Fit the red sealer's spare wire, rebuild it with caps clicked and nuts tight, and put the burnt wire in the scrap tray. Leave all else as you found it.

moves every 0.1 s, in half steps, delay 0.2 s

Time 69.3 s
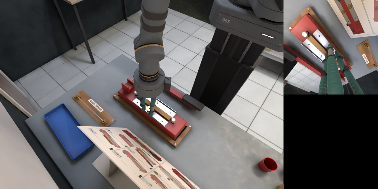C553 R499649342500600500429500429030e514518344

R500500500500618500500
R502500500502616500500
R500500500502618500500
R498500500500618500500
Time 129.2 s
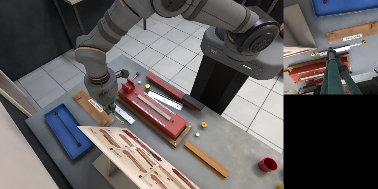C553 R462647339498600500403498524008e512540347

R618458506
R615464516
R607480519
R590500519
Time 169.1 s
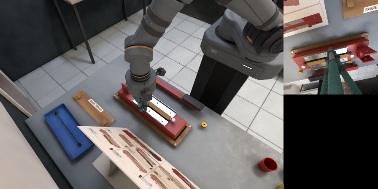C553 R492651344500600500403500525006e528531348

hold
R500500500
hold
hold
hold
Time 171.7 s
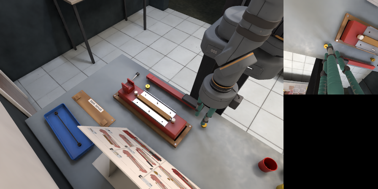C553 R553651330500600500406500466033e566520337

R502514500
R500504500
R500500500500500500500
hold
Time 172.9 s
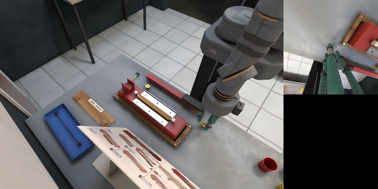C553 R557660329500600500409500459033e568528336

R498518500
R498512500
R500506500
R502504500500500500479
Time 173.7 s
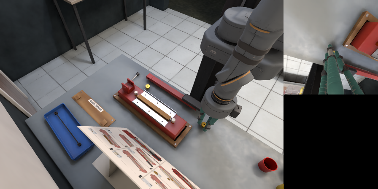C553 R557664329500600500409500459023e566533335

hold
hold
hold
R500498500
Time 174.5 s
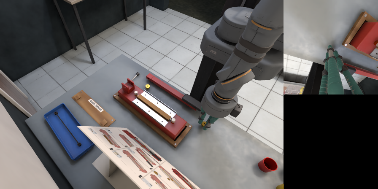C553 R557662329500600500409500459020e567531336

R432448511500484500500
R412452515500478498500
R399460520500474498500
R391468523500468500500
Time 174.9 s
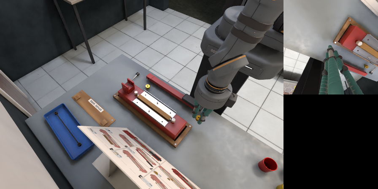C553 R546651331500600500414500450020e568523341

R389474523500466502500
R389478523500468502500
R391480523500470500500e442514512
R395486521500472500500
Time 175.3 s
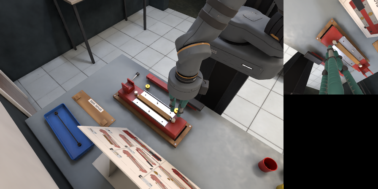C553 R523644336500600500428500431020e557522345

R412500517500478502500
R432516513498484502500
R459524508498490502500
R484524502
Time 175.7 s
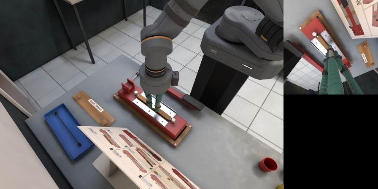C553 R502642341501600500442501419020e544526347

R498514500500498504500
hold
hold
hold
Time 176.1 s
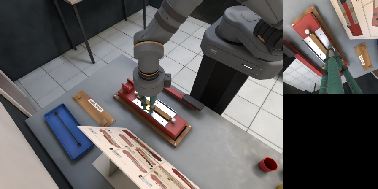C553 R499646341500600500445499417020e539529348

R500502500500484498500
R500502500500468498500
R500506502500462500500
R500510500500464500500
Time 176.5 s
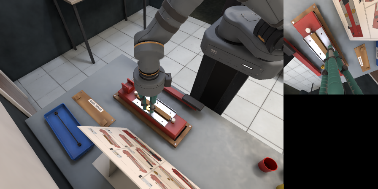C553 R499647341500600500452500412020e538529347

R502512500500478500500
R500510500500500500500
R500506500500548502500
R498502500500594502500
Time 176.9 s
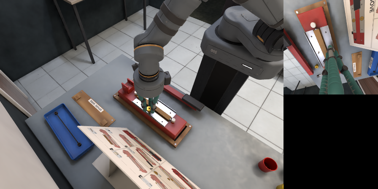C553 R499649342501600500469501405021e537530347

R498502500500616500500
R498502500502620500500
R498502500502622500500
R498502500502622500500e512514503
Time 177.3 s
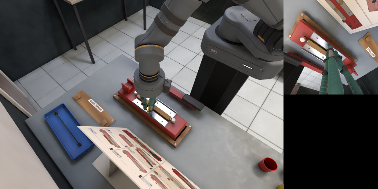C553 R499649342500600500417500445020e537530347

R498502500500620500500
R498502500502620500500
R498502500502620500500
R498502500502620502500
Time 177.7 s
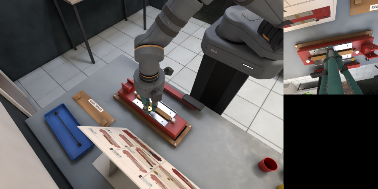C553 R499649342500600500405500531020e539532348

R498502500502620502500
R500502500502620500500
R500502500500622500500e510506505
R500502500502620500500
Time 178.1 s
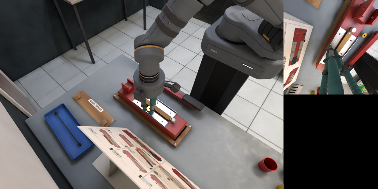C553 R499649341500600500475500597020e539533348

R500502500502620500500
R500502500502622500500
R500502500502622500500
R500502500502620500500
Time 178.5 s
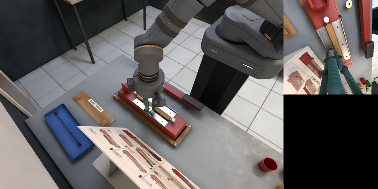C553 R499649342500600500551500586020e540534348

R500502500502620500500e506504501
R500502500502620500500
R500502500504620500500
R500502500504620500500
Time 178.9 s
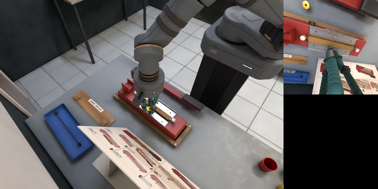C553 R499649342500600499599500514020e540534348

R500502500502622500500e506508501
R500502498502620500500
R500502498502620500500
R500502498502612500500
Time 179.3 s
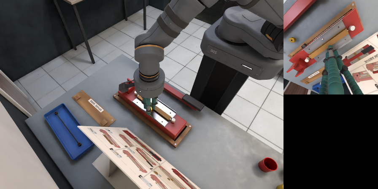C553 R499649342500600500572500431020e541535349

R500502498500570500500
R500502498500526500500
hold
hold
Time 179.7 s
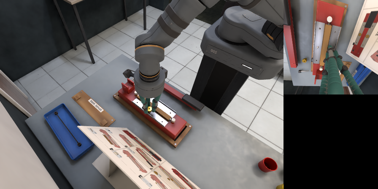C553 R499649342500600500516500401020e542535349

R500502498500498498510
R500502498500498498509
hold
R500500502
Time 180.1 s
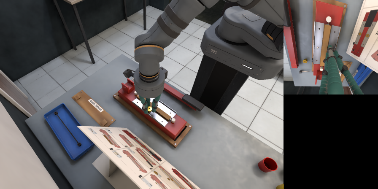C553 R499649342500600500516500401025e542535348

R500498502500492502500
R500500502500450500500
R500500500500406500500e502504500
R498500500498384500500
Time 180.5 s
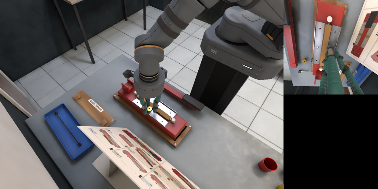C553 R499649342500600500522500403030e542535348

R500498500498380500500
R500500500498380500500
R500500498498380500500
R500500500498378500500
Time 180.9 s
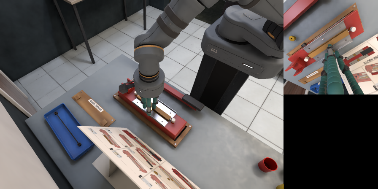C553 R499649342500600500588500452030e541535348

R500500502498380500500e502500502
R500500500500380500500
R500500500500380500500
R500500500498380500500
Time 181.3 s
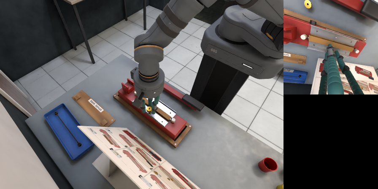C553 R499649342500600500592500539030e541534348

R500500500498380498500
R500498500498380500500
R500498500498380500500e498498500
R500500500498380500500
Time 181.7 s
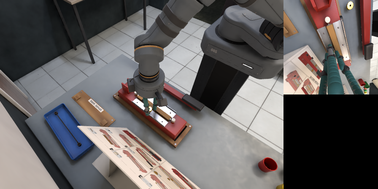C553 R499649342500600500527500596030e540533348

R502500500500380498500
R500498500500380500500
R500500500498380500500e496502502
R500500500498380498500
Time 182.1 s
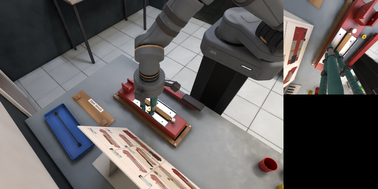C553 R499649342500600500442500581030e539532348

R500500500500380500500
R500502500500380500500
R498500500498388500482
R500500500498430500500
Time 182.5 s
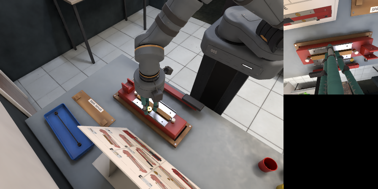C553 R499649342500600500400500505030e539532348

R500500500500474500500e504504500
hold
hold
hold
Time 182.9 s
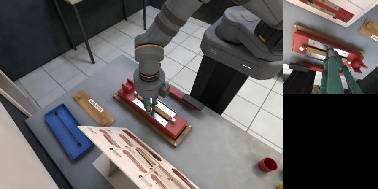C553 R499649342500600500407500463021e538532348

R500500500500508500500
R500500500500550500500
R500500500500594500500
R500500500502616500500
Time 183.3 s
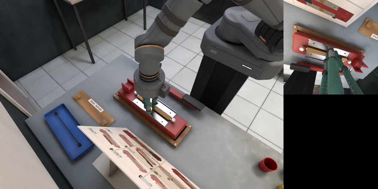C553 R499649342500600500405500469020e538531348

R500500500502620500500
R500500500500620500500
R500500500500620500500
R498500500500622500500
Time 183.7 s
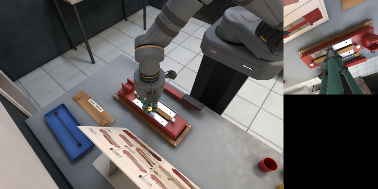C553 R499649342500600500414500551020e539532347

R498500500502620500500
R498500500502620500500
R500500500502620500500e514510503
R500500502502622502500
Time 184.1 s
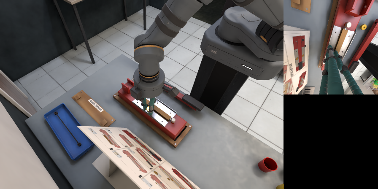C553 R499649342500600500486500599020e539532348

R500500502502620502500
R500500502502620500500
R500500502502620500500
R500500502502620500500
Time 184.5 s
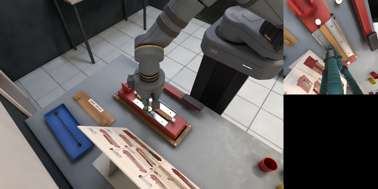C553 R499649342500600500569500573020e540534348

R500500502502620500500e504504500
R500500502502620500500
R500500502502620500500
R500500500502620500500
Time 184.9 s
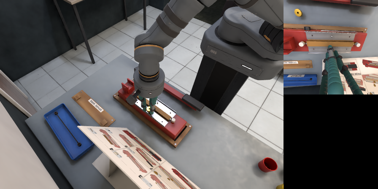C553 R499649342500600499600500492020e541534348

R500500500502620498500e504508500
R500500500502620498500
R500500500502612500500
R500500500502572500500
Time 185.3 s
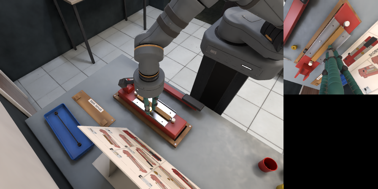C553 R499649342500600499546499411020e542535349

hold
hold
hold
R500500500500500500510
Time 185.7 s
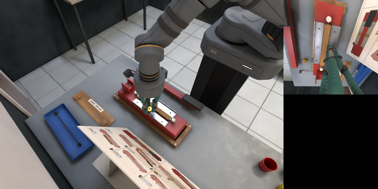C553 R499649342500600499516500401020e542535349

R500500500500500500509
hold
hold
hold
hold
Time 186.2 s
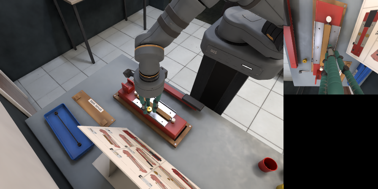C553 R499649342500600499516499401030e542535349

R500500500500474498500
R500500500500426500500
R500500500500392500500
R500500500500382500500e498500498
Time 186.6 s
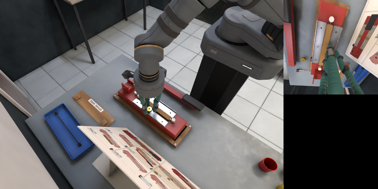C553 R499649342500600500531500405030e542535349

R500500500498380500500
R500500500498380500500
R500498500498380500500
R500498500498378500500e502500502
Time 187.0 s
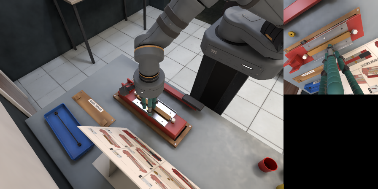C553 R499649342500600500593500462030e541534348

R500500500498378500500
R500500500500380500500
R500500500500380500500
R498500500498380500500
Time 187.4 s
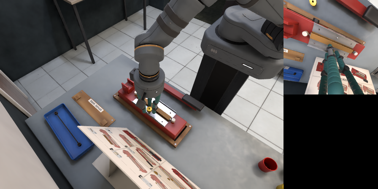C553 R499649342500600500587500549030e541534348

R500500500498380498500
R500500500498380500500e502502502
R500500500498380500500
R502500500498380500500
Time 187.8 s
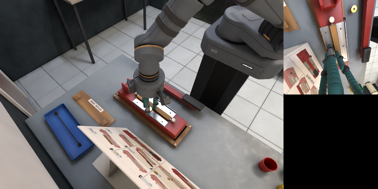C553 R499649342500600500516500599030e540533348

R500500500500378500500
R498500500500380500500
R500500500500380500500
R502500500498380498500e496498500
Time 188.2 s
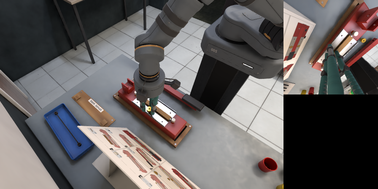C553 R499649342500600500425500566030e539532348

R500500500498380498500
R500500500500380500500
R498498500500406500482
R502500500500454500500
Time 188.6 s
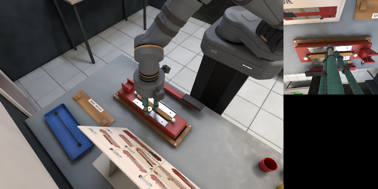C553 R499649342500600500400500494030e538532348

hold
R500500500500500500500
hold
hold
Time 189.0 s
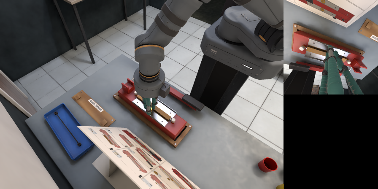C553 R499649342500600500407500463021e538531347

hold
hold
R500500500500526500500
R500500500500574500500e506506503
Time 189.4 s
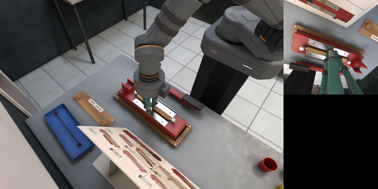C553 R499649342500600500407500463020e538531347

R500500500500608500500
R500500500502620500500
R500500500502620500500
R500500500502620500500
